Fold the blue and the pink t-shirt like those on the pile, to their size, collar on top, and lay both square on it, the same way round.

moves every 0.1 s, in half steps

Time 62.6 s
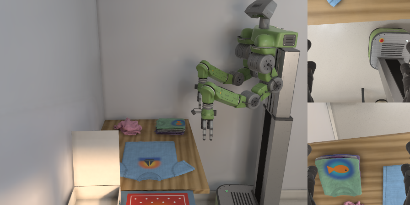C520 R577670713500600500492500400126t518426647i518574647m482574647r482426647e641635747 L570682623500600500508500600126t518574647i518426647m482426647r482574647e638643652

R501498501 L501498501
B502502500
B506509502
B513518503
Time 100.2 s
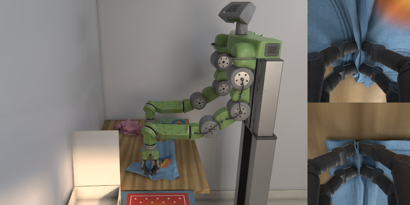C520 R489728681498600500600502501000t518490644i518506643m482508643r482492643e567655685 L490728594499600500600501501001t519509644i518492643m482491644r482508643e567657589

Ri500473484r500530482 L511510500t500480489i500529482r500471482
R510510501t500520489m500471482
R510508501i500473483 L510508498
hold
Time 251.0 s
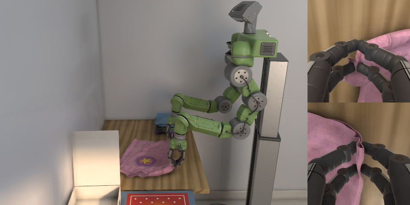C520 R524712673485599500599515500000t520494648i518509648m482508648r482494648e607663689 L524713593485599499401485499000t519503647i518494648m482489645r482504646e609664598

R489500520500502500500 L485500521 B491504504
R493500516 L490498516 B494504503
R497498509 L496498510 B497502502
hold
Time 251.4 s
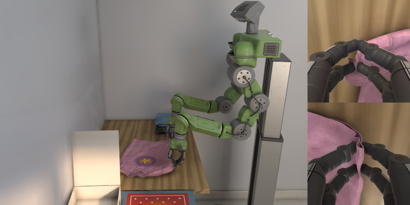C520 R524712673485599500599515500000t520494648i518509648m482508648r482494648e608663687 L524713593485599500401485499000t519503647i518494648m482489645r482504646e609664595

hold
hold
hold
hold
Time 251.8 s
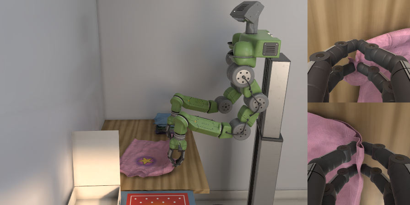C520 R524712673485599500599515500000t520494648i518509648m482508648r482494648e608663687 L524713594485599500401485499000t519503647i518494648m482489645r482504646e609664595

hold
hold
hold
R504502499500502500500 L504502499500502500500
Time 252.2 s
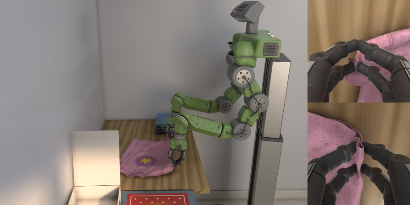C520 R524712673485599500599515500000t520494648i518509648m482508648r482494648e608663687 L524713594485599500401485499000t519503647i518494648m482489645r482504646e609664595

R508506497 L507506498
R511510494500504503500 L511510497501504499500
R513512493501504504500 L513510496500506497500
R515514493501506504500 L514512494500506497500
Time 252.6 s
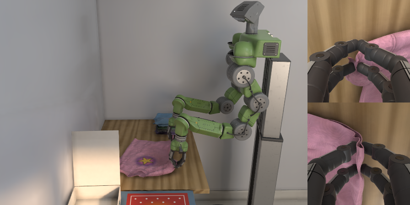C520 R526715672484599501599516497000t520494648i518509648m482508648r482494648e610664687 L526715593487599500401487503000t519503647i518494648m482489645r482504646e610664595

R515516493500506503500 L514514494500506497500
R517518491500508503500 L515516493500508497500
R517518491501508504500 L515516493500508497500
R517518491500508506500 L518518493500508497500
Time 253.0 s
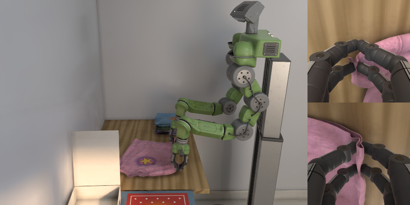C520 R529718670481598503598519492000t520494648i518509648m482508648r482494648e614666688 L528718591489599501401489508000t519503647i518494648m482489645r482504646e612664595

R518516490500508506500 L520518491500508497500
R520518491500508506500 L520516491500508500500
R518516493500510506500 L518516493500508500500
R518516493500510506500 L518516493499506499500
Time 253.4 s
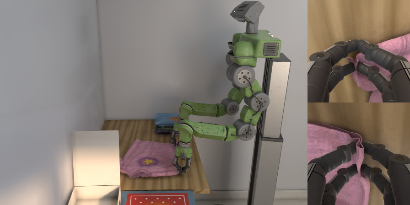C520 R532722668478597504596523486000t520494648i518509648m482508648r482494648e619667689 L532722590490599502401490514000t519503647i518494648m482489645r482504646e615665596

R517514494500508506500 L515512493499506499500
R514512494500508506500 L515512493
R513512496499506504500 L514512494500504497500
R511510497499506504500 L513510496500504497500
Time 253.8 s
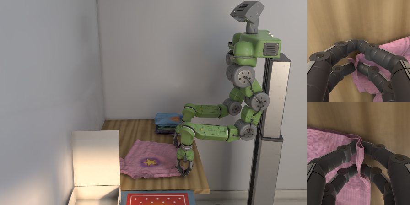C520 R535725667474597505595526481000t520494648i518509648m482508648r482494648e623668690 L535725588492600502402491517000t519503647i518494648m482489645r482504646e617665597

R508506497500504503500 L508506497500504500500
L507502498
hold
hold
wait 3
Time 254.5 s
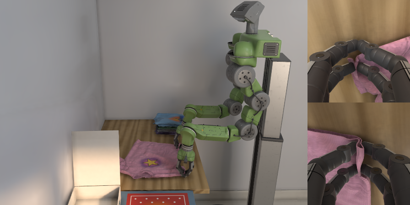C520 R535726667474596506594527480000t520494648i518509648m482508648r482494648e624668690 L536726588491600502402491518000t519503647i518494648m482489645r482504646e618665597

R500500500 L500500500
hold
R500500500 L500500500
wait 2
Ri500458471r500541471 L503498500i500540471m500534479
R503498500t498523487i500466479m500467479r500533479 L503496500t500480487i500532479m500528485r500474483
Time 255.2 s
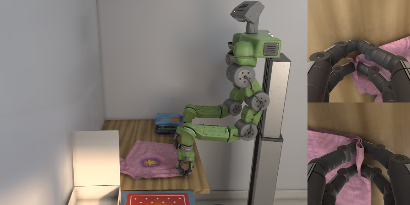C520 R535726666474596506594527480000t520494648i518509648m482508648r482494648e624668690 L536726588491600502402491518000t519503647i518494648m482489645r482504646e617665597

R503496500t499507495i500486492m500487492r500512492 L504496499t500497496i500510493m500511496r500494495
R504496501t499501499i500496498m500497498r500502498 L504496499t500503500i500500498m500505501r500502500
R506496500t498494499i500504498m500504498r500494498 L504496501t500509500i500492499m500498501r500509501
R506496500t498498499i500501498m500501499r500498499 L504494501t500504501i500496500m500499502r500506501
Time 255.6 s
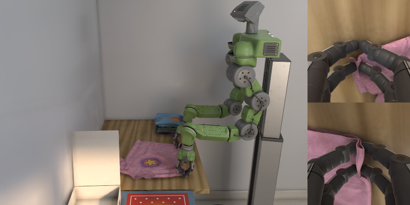C520 R536725667474596506594527480001t519492647i518509647m482509647r482492647e624668690 L536725588491600502402491518000t519508647i518492647m482490646r482508646e618665597

R504494499t499492499i500506498m500507499r500492499 Lt500508500i500492500m500492501r500511500
Rt500497500i500503500m500503500r500497500 L504496499t500502500i500497500m500498500r500503500
R503496500t500493500i500507500m500507500r500493500 L504496499t500507500i500492500m500494500r500506500
R504496501t500497500i500504501m500504500r500497500 L503494500t500502500i500497500m500499500r500500499
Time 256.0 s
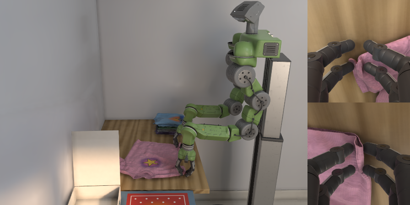C520 R536724666474596506594527480012t518486646i518513646m482514646r482486646e624668690 L537724587491600502402491518012t519514647i518486647m482486647r482516647e618665597

R504496499t500492500i500509500m500508500r500492500 L503494500t500507500i500493500m500493500r500505500
R504494499t500498500i500503500m500503500r500497500 L503494500t500502500i500498500m500498500r500501500
R503490500t500493500i500507500m500507500r500492500 L504488499t500507500i500493500m500493500r500507501
R504484501t500498500i500503500m500503500r500496500 L506478500t500502500i500498500m500498500r500502500
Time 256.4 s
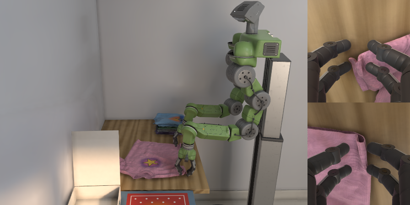C520 R537723666473596506594527480024t518480646i518520646m482520646r482480646e625668690 L537723587491600502402491518023t519520647i518481647m482481647r482519647e619664597

R504478501501502501500t500492500i500508500m500508500r500492500 L506470500t500507500i500493500m500493500r500507500
R503474500t500498500i500503500m500503500r500497500 L503468500t500501500i500498500m500498500r500502500
R503474500t500493500i500508500m500508500r500493500 L500474500t500506500i500493500m500493500r500507500
R503476500499500499500t500498500i500503500m500503500r500497500 L499484501t500501500i500498500m500498500r500502500
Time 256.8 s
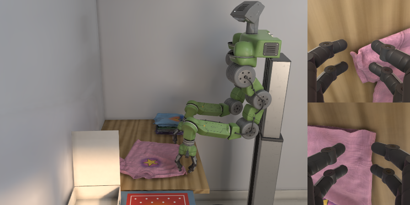C520 R537718666473596506594528479036t518474646i518526646m482526646r482474646e625667691 L537717587491600502402491518033t519525647i518476647m482476647r482524647e619663597

R500484500499500496500t500493500i500508500m500508500r500493500 L492492503500502497500t500507500i500493500m500493500r500507500
R496492501498500493500t500498500i500503500m500503500r500497500 L483496503499502496500t500502500i500498500m500498500r500502500
R492498503497500489500t500495500i500505500m500505500r500495500 L469498503499502496500t500507500i500493500m500493500r500507500
R487498504497502486500i500502500 L458500506499502496500t500501500i500498500m500498500r500502500
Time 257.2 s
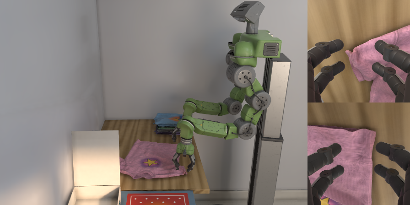C520 R536716666478597505595523479047t518469647i518532646m482532646r482469646e622666689 L534716588493600501402493519043t519530647i518470647m482471647r482529647e614663596

R479498505496502485500t500496500i500503500m500503500r500496500 L448500508499504496500t500505500i500494500m500494500r500506500
R476500507496500485500i500503500m500503500 L442498508499504496500t500501500i500498500m500498500r500502500
R473500507496500485500t500498500 L439498508500502497500t500504500i500496500m500496500r500504500
R473498507497502486500t500498500i500503500m500503500r500498500 L439498511500502497500t500502500i500498500m500498500r500502500
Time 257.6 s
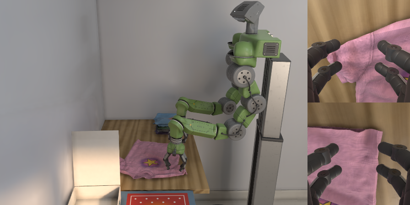C520 R532716668489599502597512477054t518465646i518535646m482535646r482465646e612665687 L522716589497600501402497521051t519533647i518466647m482466647r482534647e600664595

R473498507497502486500m500502500 L442498511500502497500t500503500i500497500m500497500r500503500
R476498507497500486500 L448496508500502497500
R479498507498500490500 L456498508500502497500t500502500r500502500
R483500506500500494500 L463498509499502499500
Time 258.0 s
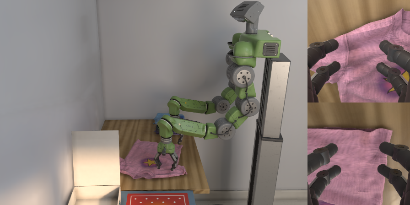C520 R526716669498600500597502477057t518464646i518537646m482537646r482464646e602662686 L511716591500600501403500523056t519536647i518464647m482464647r482536647e587662594

R486508506 L473504507
R487512504 L479510505
R490514504 L485514504
R492512503 L487514504
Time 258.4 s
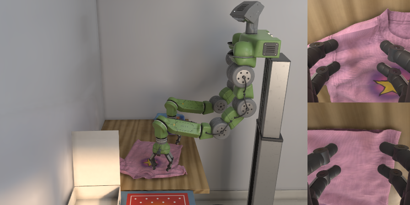C520 R523719670499600501597501477057t518464646i518537646m482537646r482464646e599662685 L505718592500600500403500523057t519537647i518464647m482464647r482537647e582662594

L494510503
hold
hold
hold
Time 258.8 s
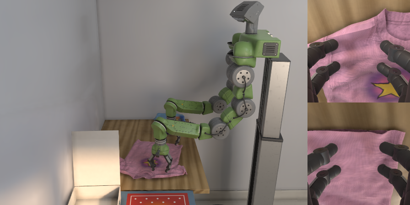C520 R522720670499600500597501477057t518464646i518537646m482537646r482464646e598662685 L504720592500600500403500523057t519537647i518464647m482464647r482537647e581662594

hold
R501502501 L501500501
R501506501 L501504501
R503508500499500499500 L501508501
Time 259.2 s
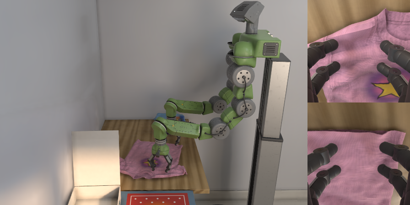C520 R522720670499600501597501477057t518464646i518537646m482537646r482464646e598662685 L504720592500600500403500523057t519537647i518464647m482464647r482537647e581662594

R503510500 L503510503
R503512500 L503512503
R503514500 L501512501
R503514500 L503512500
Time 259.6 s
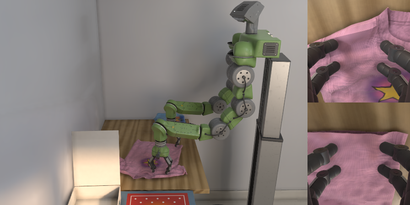C520 R523723670500600500597500477057t518464646i518537646m482537646r482464646e598662685 L504723593500600500403500523057t519537647i518464647m482464647r482537647e581663594

R503514500 L503512500
R503512500 L501512501
R504512501 L501510501
R503510500 L503508503
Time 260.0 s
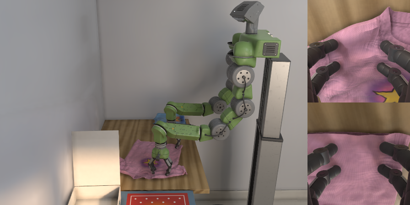C520 R523726670500600500597500477057t518464646i518537646m482537646r482464646e599663685 L504726593500600500403500523057t519537647i518464647m482464647r482537647e582664594

R503506500 L503506503
R503502500
L503500500
hold
hold
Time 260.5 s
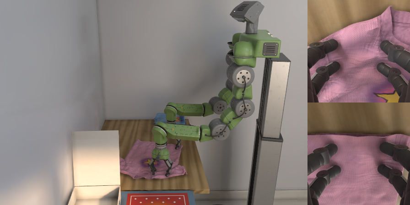C520 R523727670500600500597500477057t518464646i518537646m482537646r482464646e599663685 L504727593500600500403500523057t519537647i518464647m482464647r482537647e582664594

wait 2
R501500501 L501500501
R501502501 L501504501
R501504501 L501506501
R503504500 L503506500
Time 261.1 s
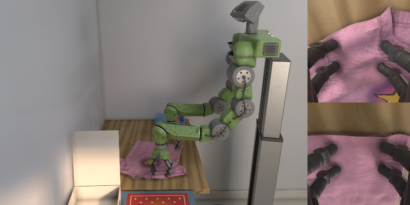C520 R523727670500600500597500477057t518464646i518537646m482537646r482464646e599663685 L504727593500600500403500523057t519537647i518463647m482464647r482536647e582664594

hold
R501504501 Lm500500499
R501506501r500499501
Ri500500501 Lt500499500
Rt501500500i500500501m500500501
R503504500 L501506501
Lm500499501
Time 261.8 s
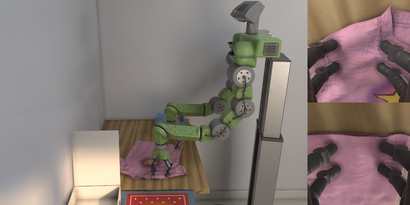C520 R523727670500600500597500477057t519463646i518536647m482536647r482464647e598663685 L504727593500600500403500523057t519536647i518463646m482464646r482536647e581664594

hold
L503506500t499500499m500500501
Rt499500500m500501500
hold
Ri500501500 Li500501500
hold
Rr500498500 Lt501500500
Rm500501500
Rt500501500i500499500m500499500r500501500 Li500502500m500502500r500498500
Rt500507499i500489498m500489498r500511498 Lt500493499i500511498m500511498r500489498
Rt500514498i500480496m500480496r500520496 Lt500486498i500521496m500521496r500479496
Rt500517496i500476494m500476494r500525494 Lt500482497i500525494m500525494r500475494
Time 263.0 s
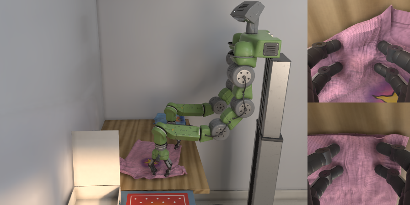C520 R523727670500600500597500477043t518470646i518528645m482528645r482472645e598663685 L504728593500600500403500523042t519530645i518472645m482472645r482528645e581664594

R501504501t500518495i500477493m500477493r500524493 L503506500t500481495i500525492m500525492r500475492
Rt500510498i500488498m500488498r500512498 Lt500489498i500513497m500513497r500487497
R503500500t500503501i500498502m500498502r500502501 L504504501t500496500i500503501m500503501r500497501
R503502500t500499503i500504504m500503503r500498503 Lt500501503i500495505m500498504r500502503
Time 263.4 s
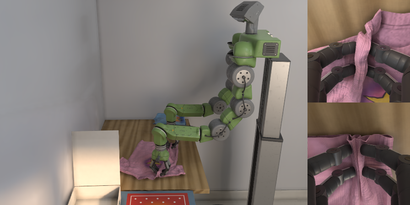C520 R523728670500600500597500477009t518485642i518509641m482511642r482489642e599663685 L504728593500600500403500523006t519514642i518492640m482490641r482510641e582664594

Rt500498503i500505504m500503503r500497503 L504506501t500502503i500494504m500497503r500503503
R501504501m500503502r500497502 Lt500503503m500496503r500503503
R501506501499500499500i500504502m500503502r500497502 Li500496502r500503502
R501508501 L503510500i500496502m500496502r500503502
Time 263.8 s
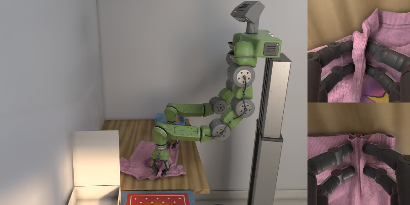C520 R523728670499600500597500477012t518485644i518513644m482513644r482487644e598663685 L504728593499600500403499523011t519514644i518488644m482488644r482512644e582664594

Rt500497502i500504502m500503502r500497502 L501512501t500504502i500496502m500495502r500504502
R503508500t500493502i500508502m500508502r500492502 Lt500508502i500491502m500491502r500509502
R503506500t500488502i500513502m500513502r500487502 L504510501t500512503i500487503m500486503r500514503
Rt500487502i500514502m500514502r500486502 Lt500513502i500486502m500485502r500515502
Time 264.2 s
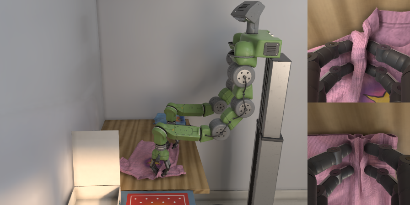C520 R523728670500600499597500477020t518482645i518517645m482517645r482483645e598663685 L504728593499600500403499523018t519518645i518483644m482484644r482516645e581664594

Rt500488502i500513502m500513502r500487502 L504510501t500512502i500486502m500486502r500514502
Rt500491501i500511501m500510501r500489501 Lt500510502i500488502m500487502r500512502
Ri500510501m500509501r500491501 L504510499t500508501i500489502m500489502r500510501
R504508501t500495501i500508501r500493501 L504510499t500506501i500491502m500490502r500509501
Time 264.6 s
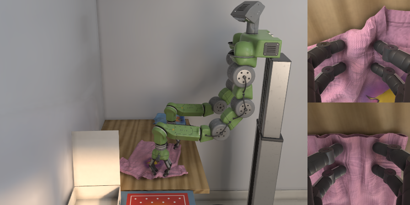C520 R523727670500600499597500477041t518471646i518528646m482528646r482472646e598663685 L504727593499600500403499523040t519529646i518473646m482473646r482528646e581664594

Rt500499500i500501500m500501500r500499500 L506510500t500498500i500501501m500501501r500498500
R503506500t500510498i500486497m500486497r500514497 L504508501t500487497i500515497m500515497r500483496
Rt500520494i500471491m500471491r500528491 Lt500477493i500529490m500529490r500469490
R501506501t500528489i500462483m500461483r500538483 Lt500474490i500536484m500536484r500464484
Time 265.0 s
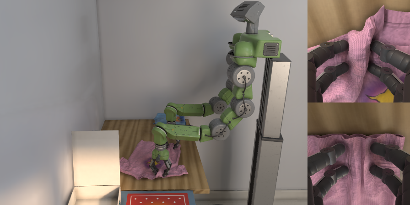C520 R523728670500600499597500477024t518479644i518518643m482518644r482482644e598663685 L504728593500600500403500523019t519519644i518484643m482483643r482516643e581664594

R501504501t500523491i500469486m500469485r500531485 Lt500480492i500527488m500527488r500473488
Rt500511497i500486495m500483493r500518493 L503500500t500491498i500511497m500514496r500486496
R504502501t500505501i500495501m500491499r500510499 L506504500t500496501i500505501m500507500r500493500
R503504500t500501501i500499502m500495500r500505500 Lt500499502i500501502m500503501r500496501
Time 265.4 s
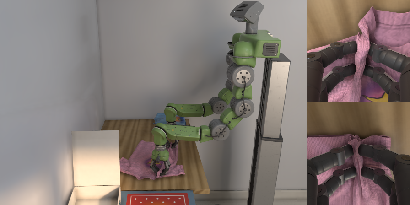C520 R523728670500600499597500477001t518489642i518506640m482509642r482491642e598663685 L504728593499600500403500523003t519511643i518493642m482491642r482509642e582664594

R503506500t500500501i500501502m500497500r500503500 L503508500t500500502i500500502m500501501r500498501
Rt500499502i500502503m500499501r500501501 Lt500500501i500498501m500500501r500499501
R501508501t500498502i500504502m500501501r500499501 L503510500t500501501i500498501m500499501r500501501
R503510500i500504503m500502502r500498502 Li500497501m500499501r500502501
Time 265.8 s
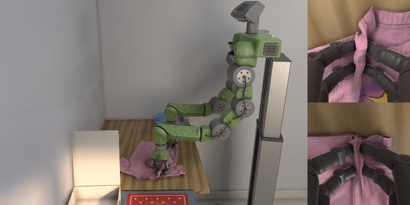C520 R523728670500600500597500477003t518490644i518508643m482510644r482490644e598663685 L504728593499600500403499523005t519511644i518490644m482490644r482510644e581664594

Rt500496502i500504502 Lt500502502i500497502m500498502
R504508501t500494502i500507502m500505502r500495502 Lt500505502i500495502m500495502r500505502
Rt500492503i500510503m500508503r500492503 Lt500507502i500492502m500492502r500508502
Rt500492503i500510503m500509503r500491503 L503510500t500508502i500491502m500491502r500509502
Rt500492503i500509503m500509503r500491503 L503508500t500509503i500491503m500490503r500509503
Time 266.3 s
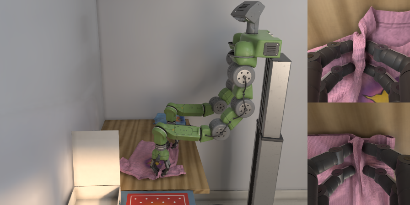C520 R523728670499600499597500477012t518486645i518514645m482513645r482487645e598663685 L504728593499600500403499523012t519514645i518486645m482487645r482514645e581664594

R503510500t500493502i500509502m500509502r500491502 Lt500508503i500491503m500491503r500509503
R504510501t500499501i500500501m500500501r500500501 Lt500501501i500499501m500499501r500500501
R504508501t500504499i500494498m500493498r500507498 Lt500495499i500507498m500508498r500492498
Rt500509497i500487496m500486495r500514495 Lt500490496i500514495m500514495r500485495
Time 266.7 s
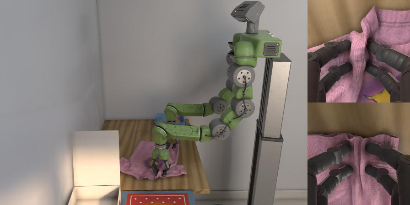C520 R523727670500600499597500477016t518483646i518515646m482515646r482485646e598663685 L504728593499600500403499523017t519517646i518484645m482484645r482516646e581664594

Rt500510496i500486494m500485494r500515494 L506510500t500489496i500515494m500515494r500485494
Rt500512495i500482492m500482492r500518492 Lt500487494i500519491m500519491r500482491
R504506499t500511496i500485493m500482492r500518492 L506506500t500488495i500517492m500519491r500482491
Ri500486494 Li500516493m500518492r500483492
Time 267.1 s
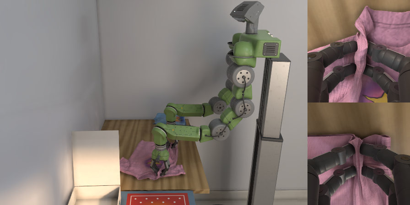C520 R523728670500600500597500477001t518490643i518507643m482509644r482491644e598663685 L504728593499600500403499523002t519510643i518492643m482491643r482509643e582664594

R504506501t500509497i500487494m500484493r500516493 L504508501t500489496m500516493
R504508501t500508497i500488495m500485494r500515494 Li500515494r500484493
Rt500507498i500490496m500487495r500513495 L504510501t500490497i500514494m500515494
Rt500505498i500491497m500489496r500511496 Li500513494m500514494r500486494
Rt500504499i500493498m500491497r500510497 Lt500492497i500511495m500512495r500487495
Rt500510496i500486493m500483492r500517492 Lt500486494i500520490m500521490r500479490
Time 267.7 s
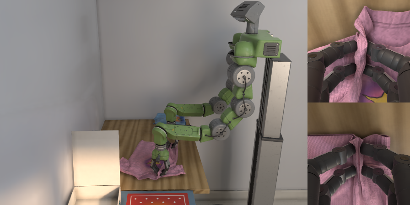C520 R523728670499600499597500477001t518491644i518507644m482509644r482491644e598663685 L504728593499600500403499523001t519510644i518492643m482491644r482509644e581664594

Rt500513494i500481490m500478489r500522489 Lt500484492i500522488m500523488r500476488
R504508501t500519489i500473483m500470482r500530482 Lt500480489i500528483m500529483r500471483
Rt500521489i500471482m500469481r500532481 Lt500479488i500529482m500530481r500470481
Rm500468480r500532480 L506510500
hold
Ri500470481
Rt500521488
hold
hold
L506512500
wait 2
R501500501 L503504500
R501492501 L503496500500498497500
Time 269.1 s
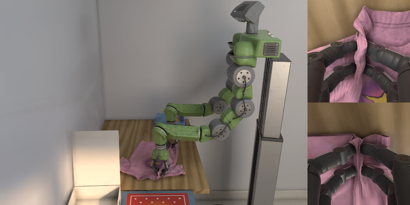C520 R523728670500600499597500477000t518491644i518508644m482508644r482491644e598663685 L504728593499600500403499523001t519509644i518492643m482492644r482509644e581664594

R497482503 L500486500
R496474504 L497476500
R496470504 L493468502501500499500
R493468504501498499500 L492466500
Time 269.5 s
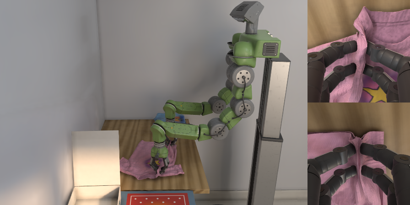C520 R521722670500600500597500477000t518491644i518508644m482508644r482491644e598662685 L503723593501600500403501523001t519509644i518492643m482492644r482509644e580663594

R490466504 L489464500
R486464506 L487462502
R485462507 L483460503
R483460509 L482460505
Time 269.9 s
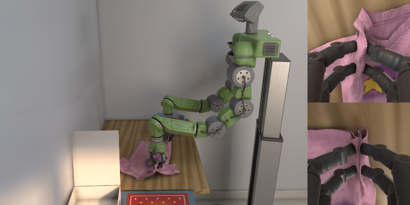C520 R518715671501600500597499478000t518491644i518508644m482508644r482491644e594659685 L499715593501600500403501523001t519509644i518492643m482492644r482509644e576660594

R482458507 L479458505
R479458507 L477458506
R475458509 L473456505
R472460509 L473458505
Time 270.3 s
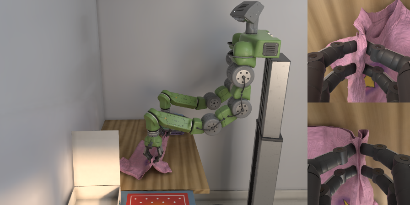C520 R513706673501600500597499478000t518491644i518508644m482508644r482491644e589656685 L494707594501600500403501523001t519509644i518492643m482492644r482509644e571656595

R472460509 L469458506
R472460509 L470462507
R469460509 L469462506
R469464509 L470464507
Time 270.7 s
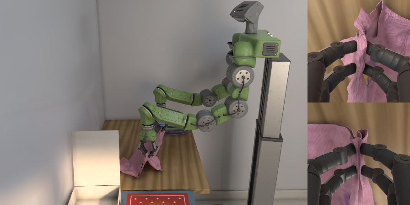C520 R506699675501600500597499477000t518491644i518508644m482508644r482491644e582650685 L487699595501600500403501523001t519509644i518492643m482492644r482509644e564651595

R472468509 L470466507
R472472509 L472470509
R475474509 L473474507
R476476507 L476476507
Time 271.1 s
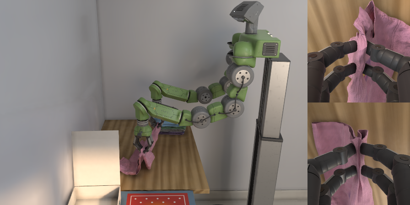C520 R500693676501600500597499477000t518491644i518508644m482508644r482491644e576645685 L481694597501600500403501523001t519509644i518492643m482492644r482509644e557646595

R480480506 L480480506
R486482506 L485482504
R493488504
L499494501
